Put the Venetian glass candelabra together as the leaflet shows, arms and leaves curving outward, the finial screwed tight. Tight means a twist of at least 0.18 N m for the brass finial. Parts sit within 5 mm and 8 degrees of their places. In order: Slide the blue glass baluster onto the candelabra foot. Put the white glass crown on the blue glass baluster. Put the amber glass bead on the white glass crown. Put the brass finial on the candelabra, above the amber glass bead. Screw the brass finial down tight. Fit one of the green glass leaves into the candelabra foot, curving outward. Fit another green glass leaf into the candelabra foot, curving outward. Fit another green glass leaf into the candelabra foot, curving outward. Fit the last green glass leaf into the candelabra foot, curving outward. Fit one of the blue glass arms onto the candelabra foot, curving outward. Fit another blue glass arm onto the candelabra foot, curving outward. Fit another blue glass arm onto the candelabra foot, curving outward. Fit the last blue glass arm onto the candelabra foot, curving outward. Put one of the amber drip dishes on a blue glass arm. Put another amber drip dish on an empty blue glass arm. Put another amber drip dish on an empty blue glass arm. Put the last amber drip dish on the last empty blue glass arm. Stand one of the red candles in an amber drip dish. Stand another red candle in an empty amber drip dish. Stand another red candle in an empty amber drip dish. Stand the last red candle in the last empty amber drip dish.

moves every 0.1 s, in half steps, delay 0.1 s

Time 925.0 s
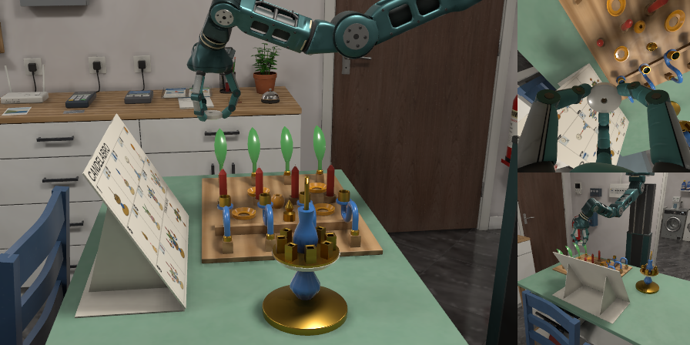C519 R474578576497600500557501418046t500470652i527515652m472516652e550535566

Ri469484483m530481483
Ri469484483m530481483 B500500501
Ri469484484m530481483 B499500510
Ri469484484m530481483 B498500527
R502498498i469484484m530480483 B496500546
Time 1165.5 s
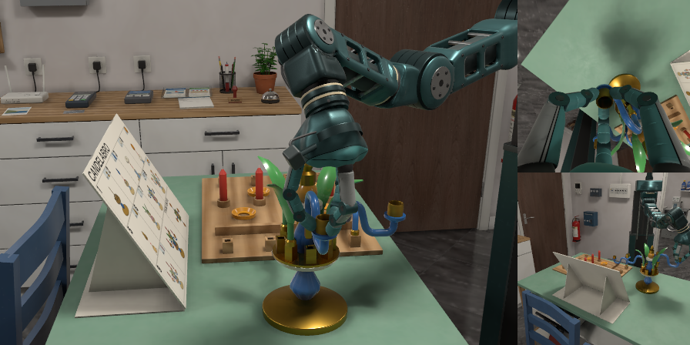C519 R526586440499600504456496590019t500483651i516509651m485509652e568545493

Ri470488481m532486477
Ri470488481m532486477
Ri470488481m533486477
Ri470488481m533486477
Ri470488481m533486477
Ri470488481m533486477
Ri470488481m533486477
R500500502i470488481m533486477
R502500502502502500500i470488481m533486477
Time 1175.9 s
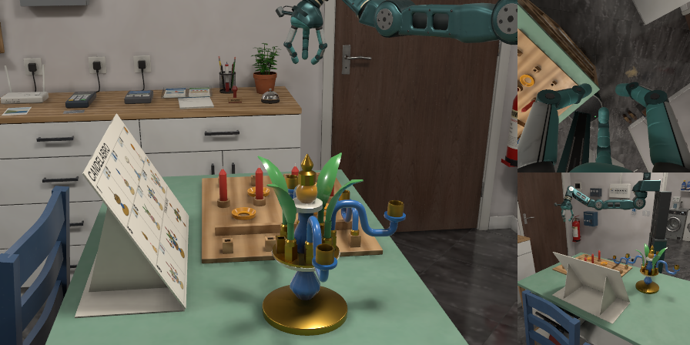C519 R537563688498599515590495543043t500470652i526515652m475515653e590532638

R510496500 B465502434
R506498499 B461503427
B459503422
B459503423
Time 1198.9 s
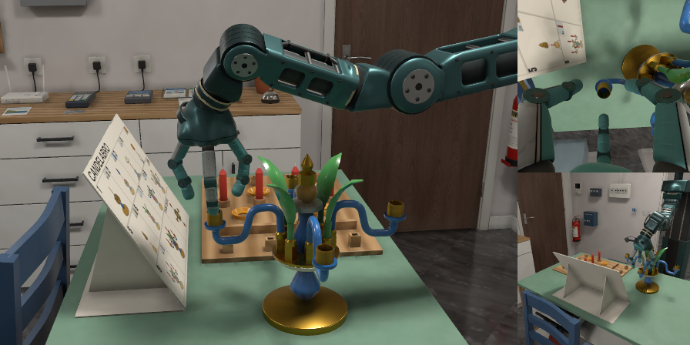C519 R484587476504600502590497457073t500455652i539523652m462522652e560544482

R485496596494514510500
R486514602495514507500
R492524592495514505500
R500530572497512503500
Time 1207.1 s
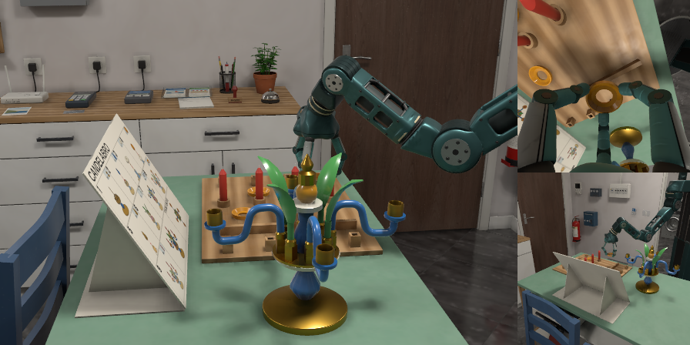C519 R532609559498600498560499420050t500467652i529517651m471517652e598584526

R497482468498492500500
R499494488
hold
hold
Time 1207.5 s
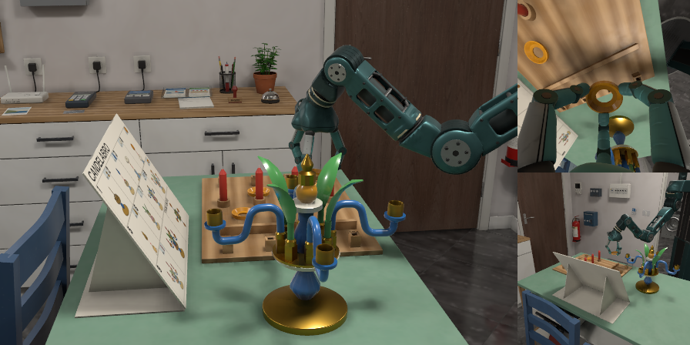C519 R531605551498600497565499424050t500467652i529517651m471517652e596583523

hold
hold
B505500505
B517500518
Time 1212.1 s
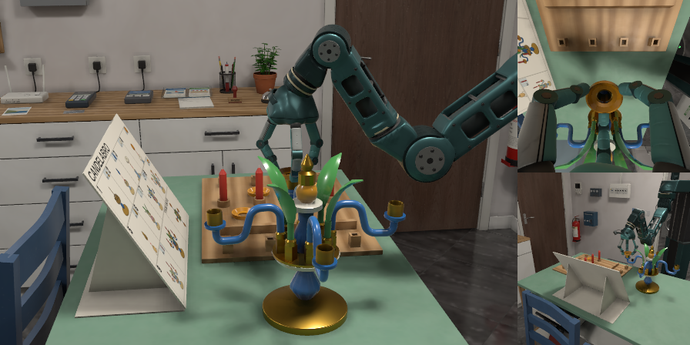C519 R518592517499600495591498459050t500467652i529517651m471517652e578583513

R500522498m525483488
R500520498m525483488
R502514498m525483488
R502506500m525483488
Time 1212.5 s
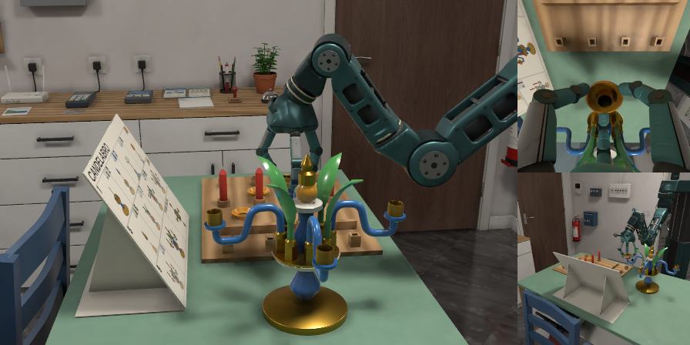C519 R518596516499600495591498459050t500467652i529517651m471517652e580585512

Rm525483488
Rm525483488
Rm525483488
Rt500516495i481489493m519487492
Rt500505498i493496498m507495498
R500500500500498500500t500499500i501500500m499500500
Rt500499500
R500500500500500500500t500499500i501501500m499501500
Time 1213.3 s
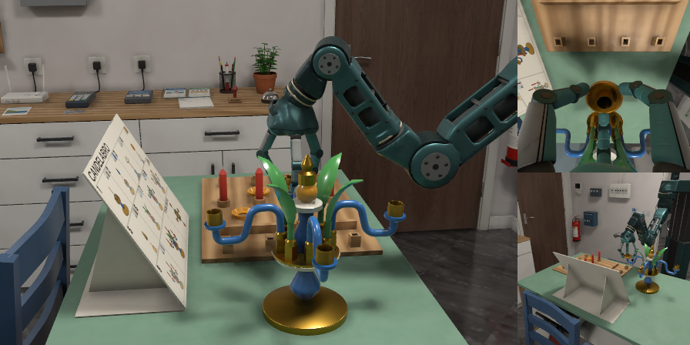C519 R518597516499600495591498459052t500466652i530517652m470517652e581586512

Rt500498500i502501500m499501500
Rt500494500i505503500m495503500
Rt500491500i507504500m492504500
R500496500m494504500
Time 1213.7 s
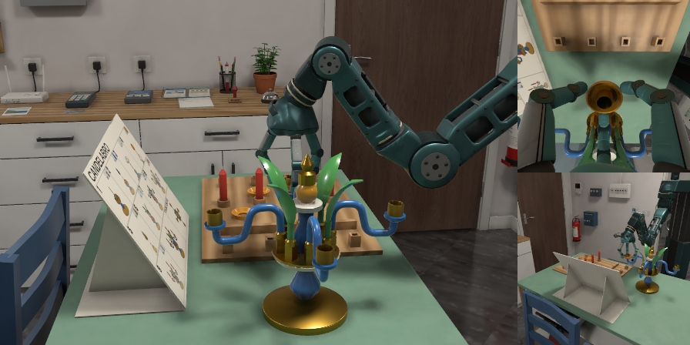C519 R518597516500600495591498459060t500461652i533519652m467519652e581586512

R500478500m494503500
R501456504500502500500i502501501m495503501
R504450526504508501500m499501501
R509456551506512501500
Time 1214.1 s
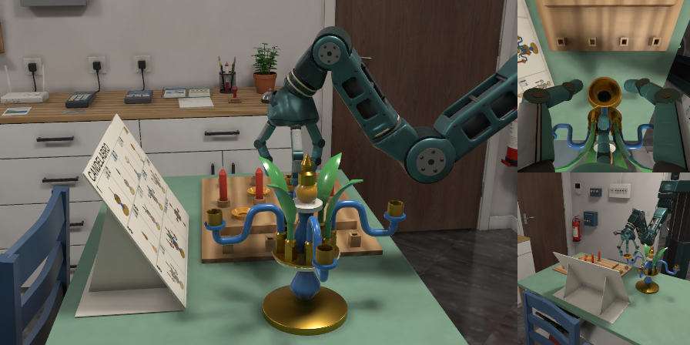C519 R518591517499600495591498458073t500456652i538522652m460523652e579584512

R512474579508518498500
R508486601508520498500
R506500607507522496500
R506508609505522495500
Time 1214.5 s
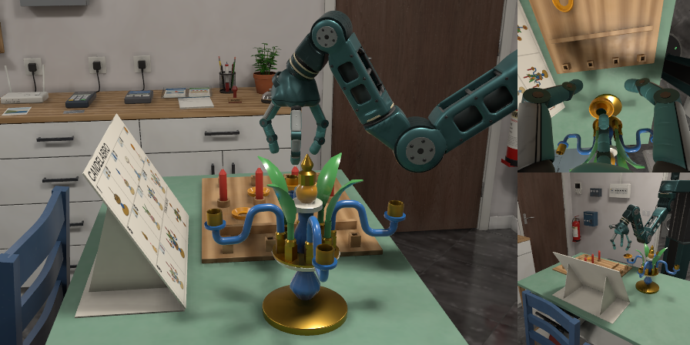C519 R520587534500600500585500447073t500456652i539522653m461523653e576580519

R508514607505520495500
R510518606505518495500
R513524604503518493500
R517528603503518493500
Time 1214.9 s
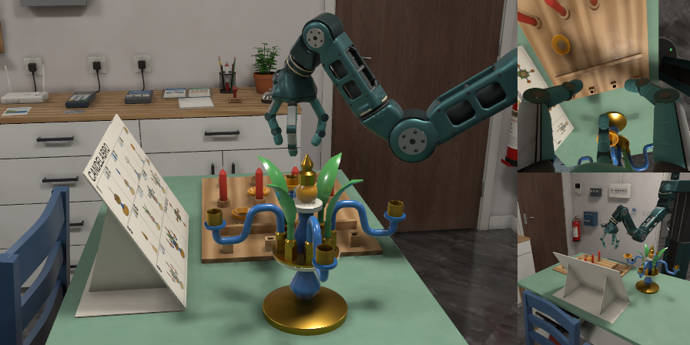C519 R522590556504600503576499435073t500456652i539522653m461522653e577579529

R519530602503518495500
R521532602501518496500
R524534599499518496500
R528538596500516498500
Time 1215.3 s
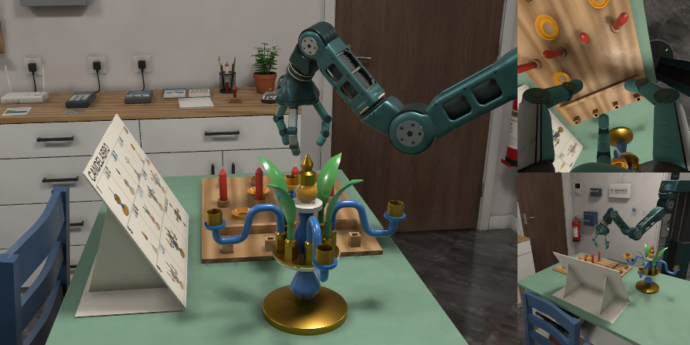C519 R526596577509600502567495426073t500456652i539522653m461522653e580578540

R531540593502516498500
R533544593500516498500
R535546591500516500500
R537550590498518502500
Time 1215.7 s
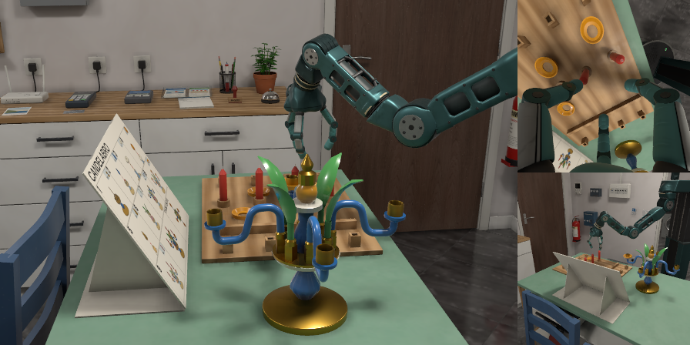C519 R532605596511599500558493419073t500456652i539522653m461522653e584578549

R538556586499518504500
R535558582501516506500
R524558572502514510500
R511550557503514512500
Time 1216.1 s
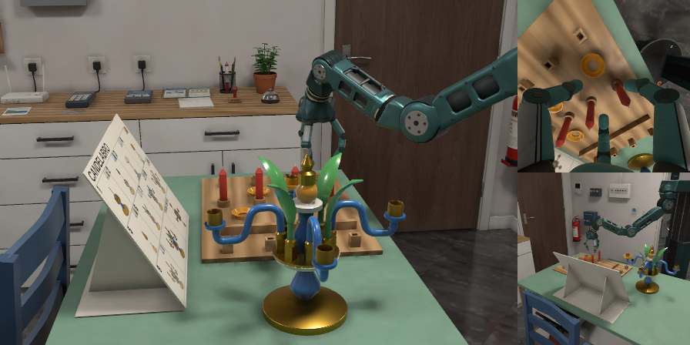C519 R540616614508600498548494413073t500456652i539522653m461522653e590578557

R498536537505510511500
R492520518505504511500
R491510506
hold
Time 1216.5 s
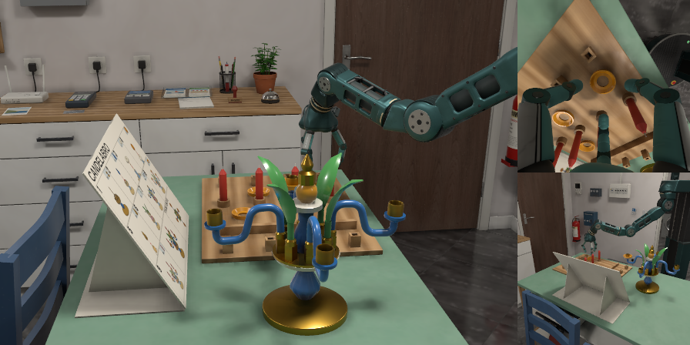C519 R539623621500600499543499410073t500456652i539522653m461522653e593578560

hold
hold
hold
R500518498t500499501i501500500
R500536498502502500500
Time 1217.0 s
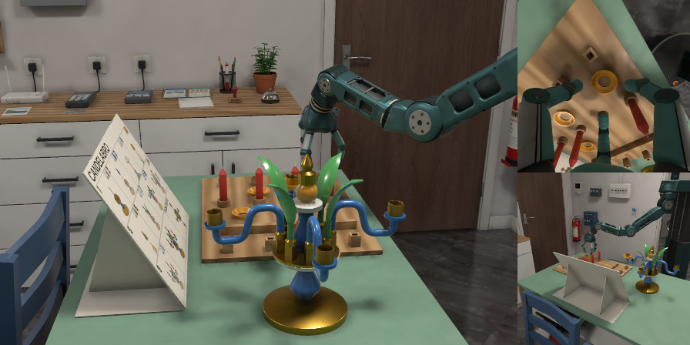C519 R539623621500600500543500410073t500456652i539522653m461522653e594579560

R500546498
R500544500
R500542500
R500538500500500500500
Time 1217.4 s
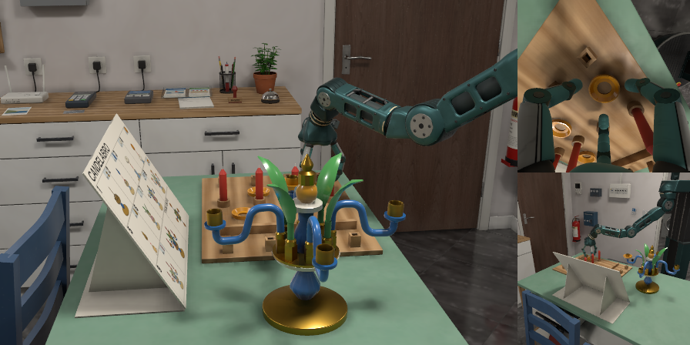C519 R539632621500600500543500410074t500455653i539523653m461522653e594580559

R500530500
R500520500
R500512500
R500504500
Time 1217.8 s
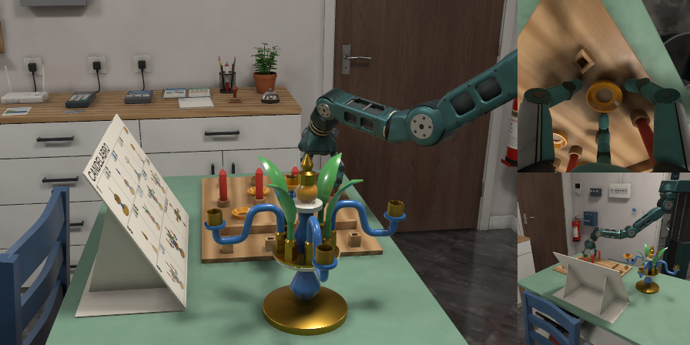C519 R539638621500600500543500410074t500455653i539523653m461522653e594580559

hold
Rm499500500
Rt500503500i497499500m503498500
Rt500506500i495497500m505497500
hold
Rt500506500i495497500m505497500
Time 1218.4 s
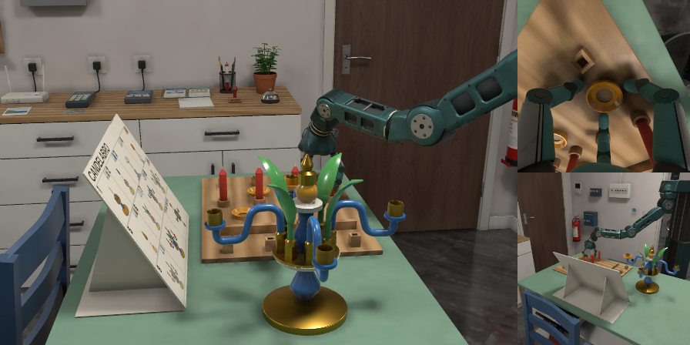C519 R539638621500600500543500410068t500458653i537521653m463521653e594580559

Rt500506500i495497500m505497500
Rt500506500i495497500m505497500
Rt500506500i495497500m505497500
Rt500506500i495497500m505497500
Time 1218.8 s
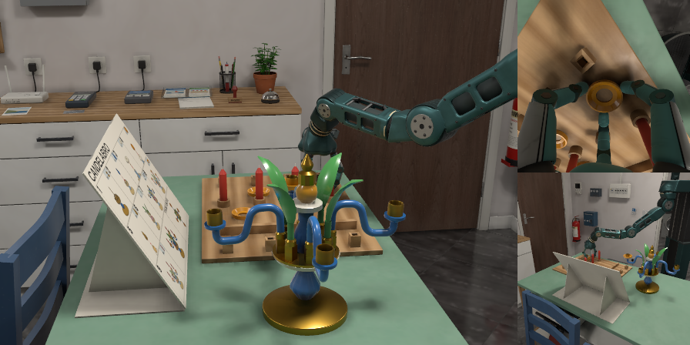C519 R539638621500600500543500410056t500465653i532518653m467519653e594580559

Rt500506500i495497500m505497500
Rt500505498i494497498m506497498
Rt500513495i484491494m516491494
Rt500520491i474485488m526485488
R500500500t500523490i471484486m528484486
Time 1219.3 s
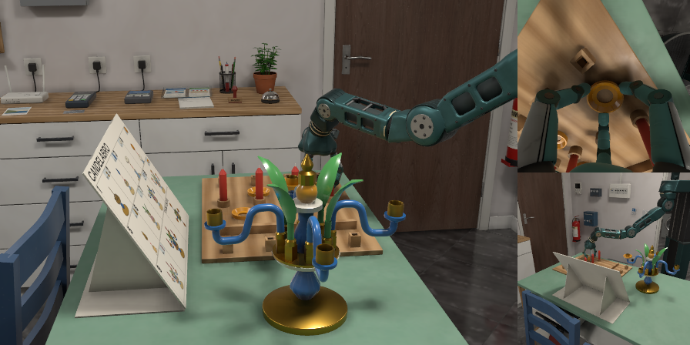C519 R539638621500600500543500410050t500469652i530517652m470517652e594580559

R500486500
R500466500t500521491
R500448498
R503436495502500500500
R508418488506502501500
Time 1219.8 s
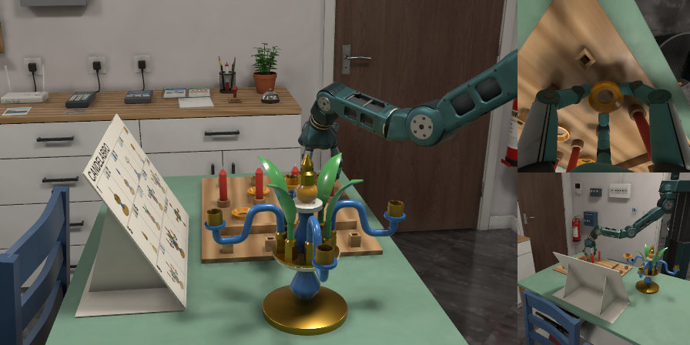C519 R539632621500600500543500410049t500470652i530517652m470517652e594581559

R514402480511504502500
R524398468511506502500
R530400460511508504500
R539406452510510506500
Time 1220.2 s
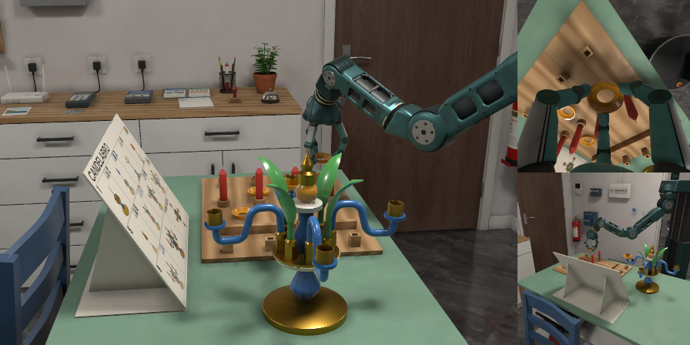C519 R542614617498600507540507409049t500470652i530517652m470517652e595583556

R544416447508512506500
R542434450505510505500
R534454458505508503500m528485487
R519476475502504502500m528485487
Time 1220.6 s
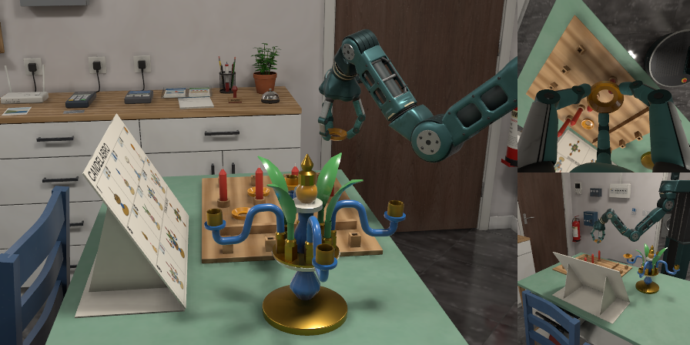C519 R550596607494599514533515407049t500470652i530517652m470517652e596587552

Ri471484486m528486487
Ri471484486m528486487
Ri471485486m528486487
Ri471485486m528486487
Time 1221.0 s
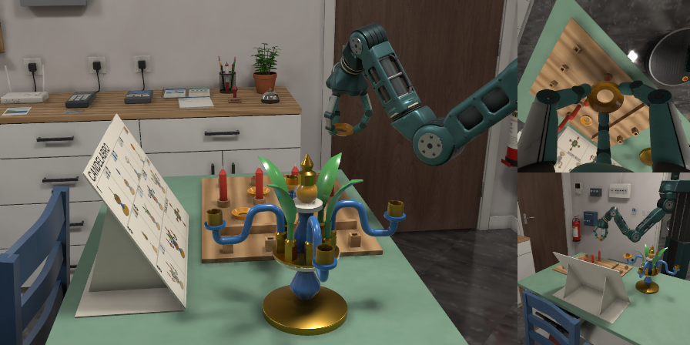C519 R552593604493599515531517407049t500470652i530517652m470517652e596588551

Ri471485486m528486487
Ri471485486m528486487 B498500503
Ri471485486m528486487 B493500512
Ri471485486m528486487 B485500527
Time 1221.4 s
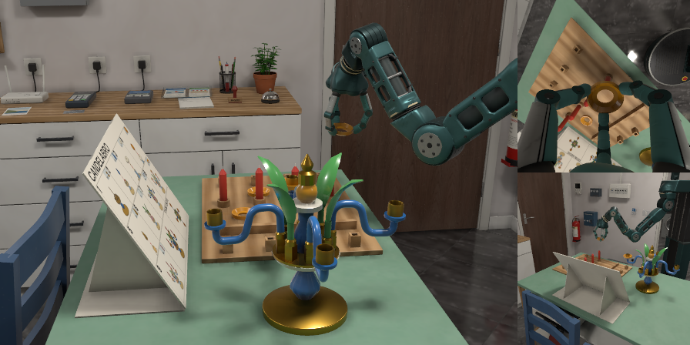C519 R552594604494599515531516406049t500470652i530517652m470517652e596588551

R501498496i471485486m528486487 B477499544
Ri471485486m528486487 B470498559
R502496491t500520492i471485486m528486487 B464497571
Ri471485486m528486487 B459496580
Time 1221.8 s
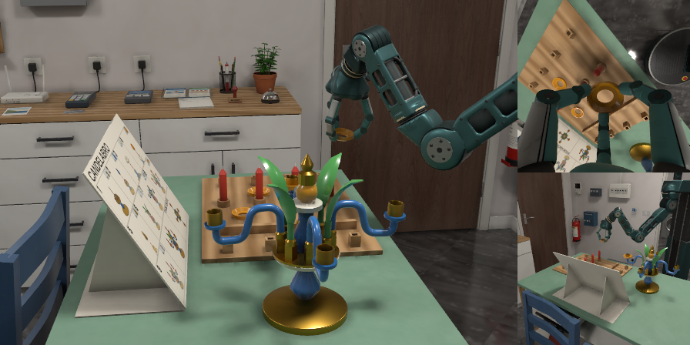C519 R550594590492599514539516410049t500470652i530517652m470517652e599588541

Ri471485486m528486487 B455496586
R502498500i471485486m528486487 B453495587
Ri471485486m529487487 B453495587
R502498500i471485486m529487487 B454495584
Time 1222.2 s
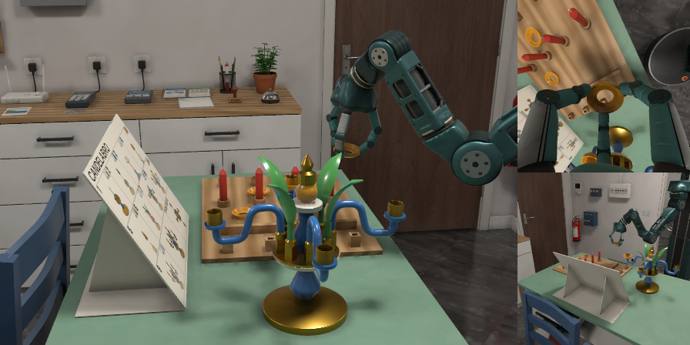C519 R550594555489599513558516420049t500470652i530517652m470517652e608588518

Ri471485486m529487487 B457495576
Ri471485486m529487487 B461496568
Ri471485486m529487487 B467496556
R497502505i471485486m529487487 B474497543
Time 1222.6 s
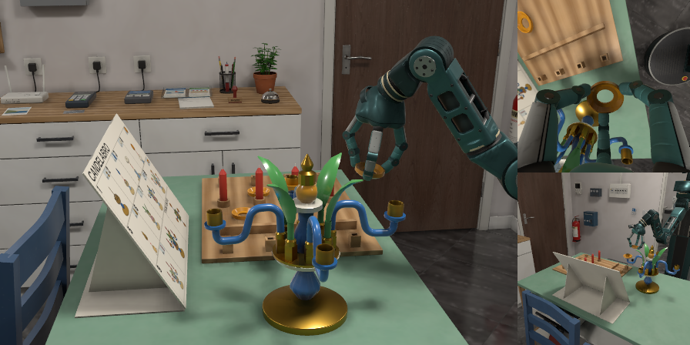C519 R557593521487599510574517435049t500470652i530517652m470517652e622588498

R497502505i471485486m529487487 B481498529
R497502505i471485486m529487487 B490498514
R497502505i471485486m529487487
Ri471486486m529487487
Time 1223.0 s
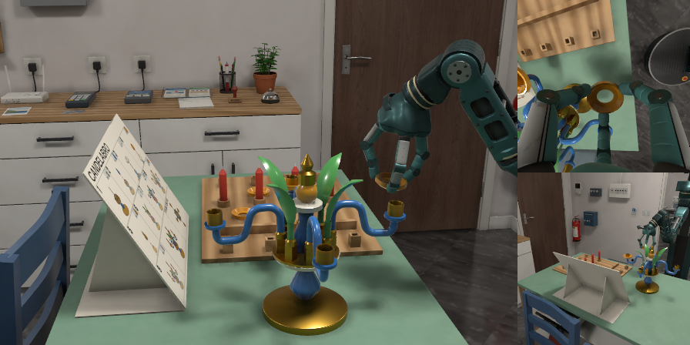C519 R563593508486599509580517443049t500470652i530517652m470517652e630588491

Ri471486486m529487487
Ri471486486m529487487
Ri471486486m529487487
Ri471486486m529487487
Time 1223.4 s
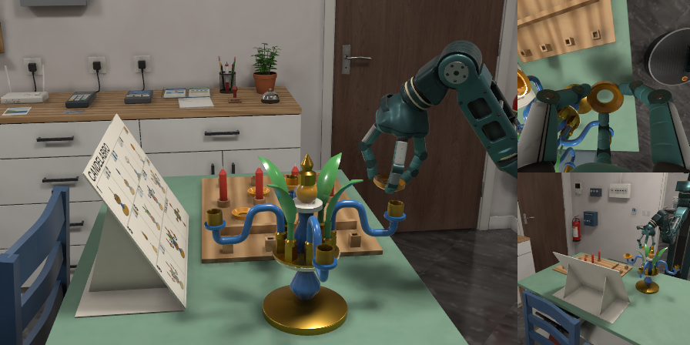C519 R562594509486599509580516442049t500470652i530517652m470517652e630588491

Ri471486486m529488487
Ri471486486m529488487
Ri471486486m529488487
Ri471486486m529488487
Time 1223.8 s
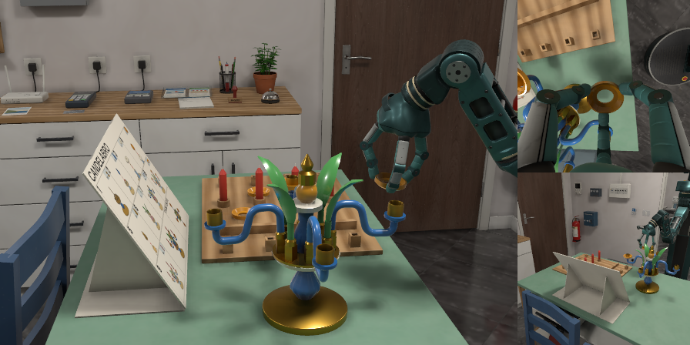C519 R563594508486599509580516442049t500470652i530517652m470517652e629588491

R501496496i471486486m529488487 B500500500
R497486478498500498500i471486486m529488487
R490474455495498495500i471486486m529488487
R488466427492498492500i471486486m529488487
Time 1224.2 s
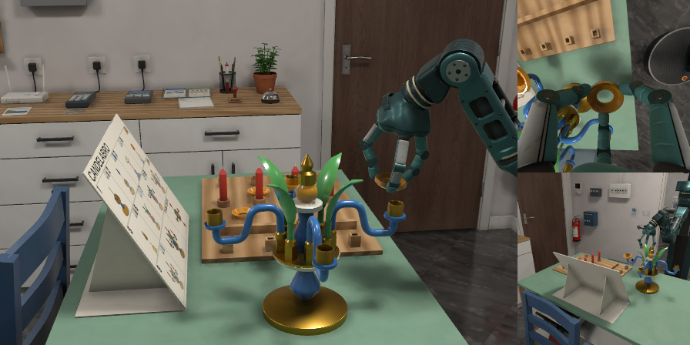C519 R562592507486599508580516442049t500470652i530517652m470517652e629587490

R488466410492498490500i471486486m529488487
R492478408492498490500i470486486m530488487
R496492419493498489500i470486486m530488487
R498506445494498493500i470486486m530488487
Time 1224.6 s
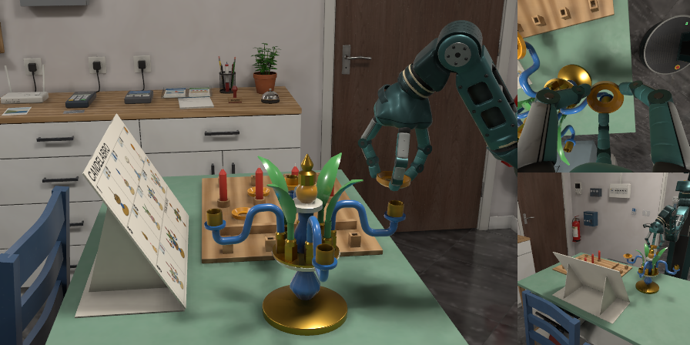C519 R560587490493600502582507443049t500470652i530517652m470517652e622580482

R500514471i470486486m530488487
R500514492498500498500i470486486m530488487
Ri470486486m530488487
Ri470486486m530488487
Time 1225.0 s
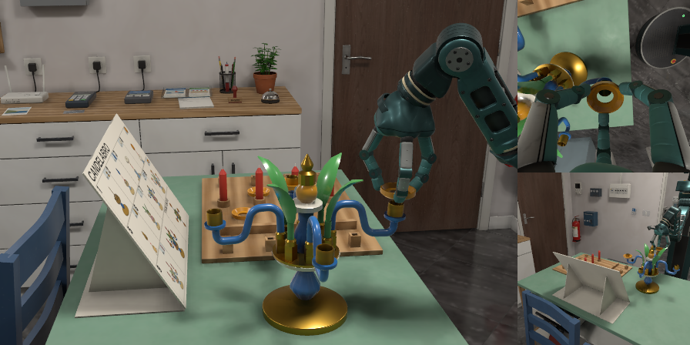C519 R560588482496600500582503443049t500470652i530517652m470517652e622579479

Ri470486486m530488487
Ri470486486m530488487
Ri470486486m530488487
Ri470486486m530489487
Ri470486486m530489487
Ri470486486m530489487
R500508498i470486486m530489487
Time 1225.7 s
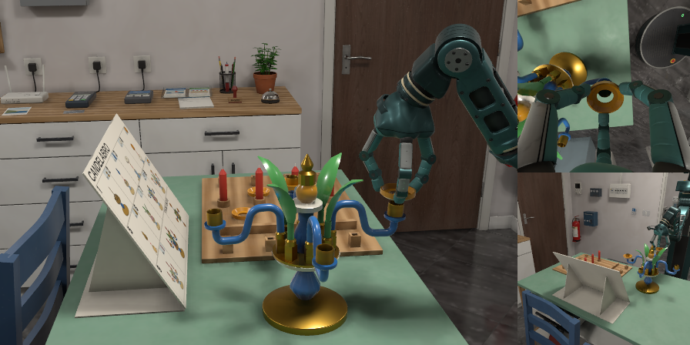C519 R560589483496600500582503443049t500470652i530517652m470517652e622579479

R498516498i470486486m530489487
R498518498i470486486m530489487
R498516500i470486486m530489487
R500514500i470486486m530489487
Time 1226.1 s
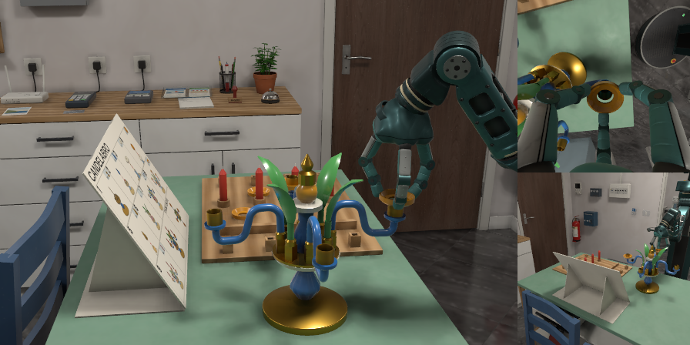C519 R560592482496600500582503443049t500470652i530517652m470517652e623580479

R500514500i470486486m530489487
R500518500i470486486m530489487
R498522500i470486486m530489487
R498518500i470486486m530489487
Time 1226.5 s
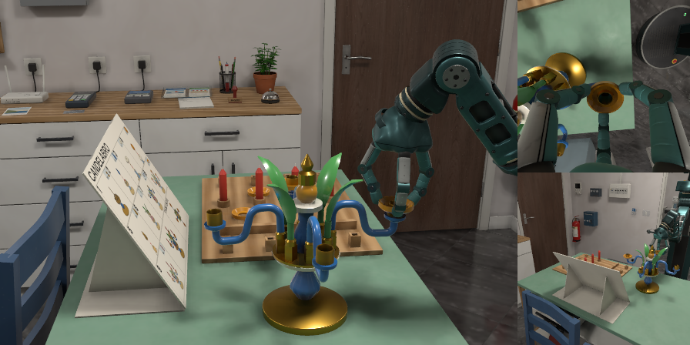C519 R560595482496600500582503443049t500470652i530517652m470517652e624582479

R498510500i470486486m530489487
R498506500i470486486m530489487
Ri470487486m530489487
Ri470487486m530489486
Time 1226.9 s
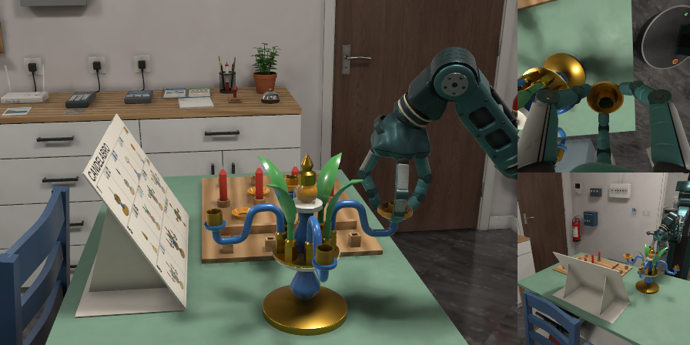C519 R559597482496600500582503443049t500470652i530517652m470517652e625583479

Rt500519493i470487486m530489487
Rt500515495i476490491m523490491
R500500498500498500500t500505499i492496498m508497498
Rt500499500i501500500m499500500
Rt500499500m499501500
Rt500498500i501501500m499501500
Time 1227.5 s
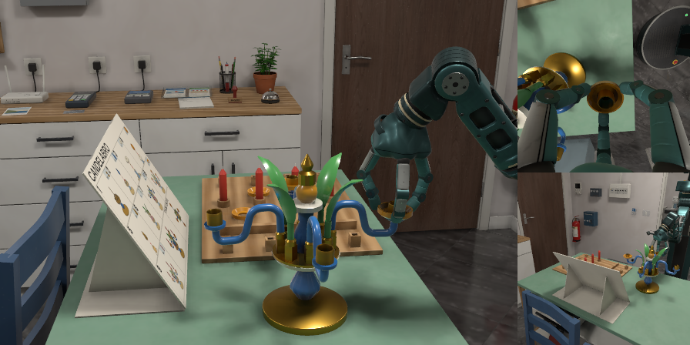C519 R559597482496600500583503444053t500468652i531518652m469518652e625583479

Rt500498500i501501500m498501500
Rt500493500i504502500m495503500
Rt500488500i510506500m491505500
R500498500i509505500m494504500
R500480502500502500500i504502500
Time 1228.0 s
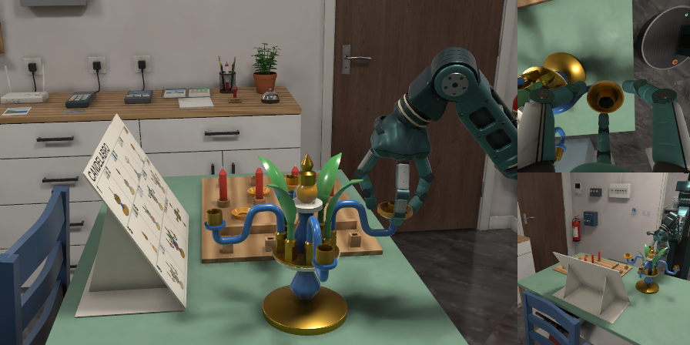C519 R559597482496600500583503444068t500459653i538522653m463521652e625583479

R501458504
R503444512500504502500
R506444525501510506500
R512450544502518510500
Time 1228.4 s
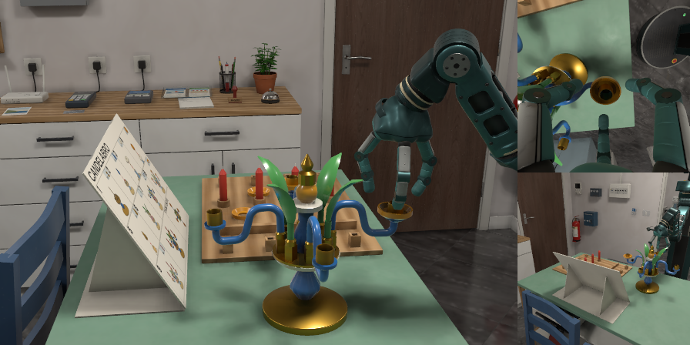C519 R560589484495600500581504442074t500455652i540523652m461522652e623580479

R517460558503522512500
R517470556502522510500
R515482542502518508500
R509490523
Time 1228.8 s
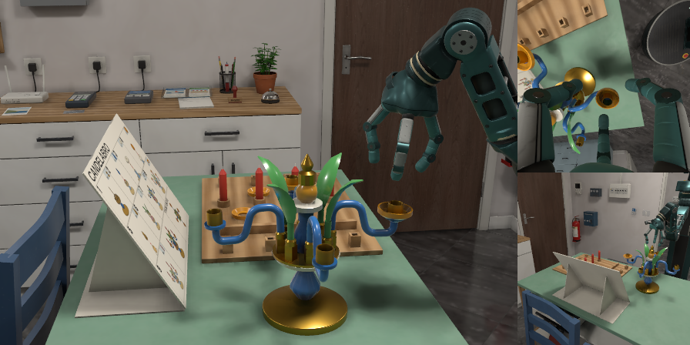C519 R562581494488599502571511431074t500455652i540523653m461522652e621579483

R504498507
hold
hold
B501500497
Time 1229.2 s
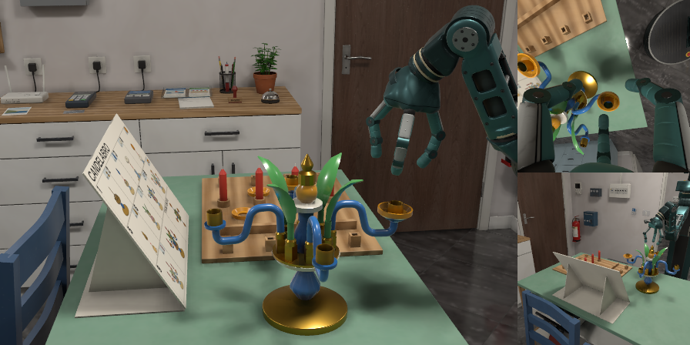C519 R563581496487599503570512429074t500455652i540523653m461522652e622579484

B502500490
B505500478
B507500466
B510500456
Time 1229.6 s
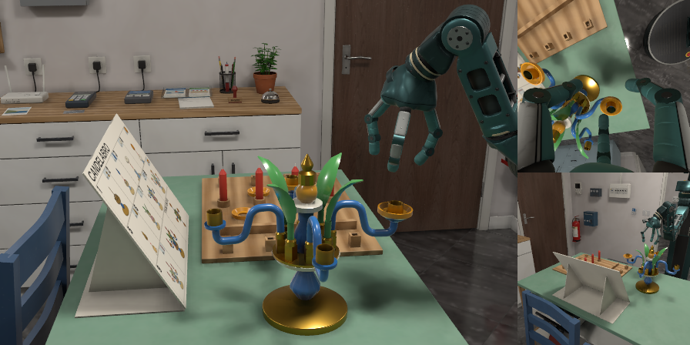C519 R563580502487599504567512426074t500455652i540523653m461522652e621579486

R497502505500502500500 B512499446
B514499437
B515499430
R500500502 B516499426
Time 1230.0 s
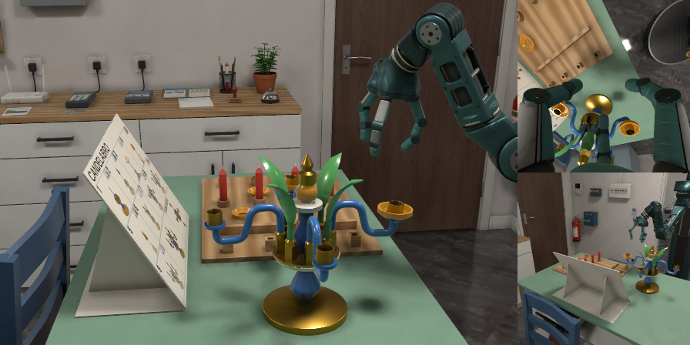C519 R561581526488599506553512416074t500455652i540523653m461522652e616579500

B517499420
B518499417
B518499416
R500500502 B518499418
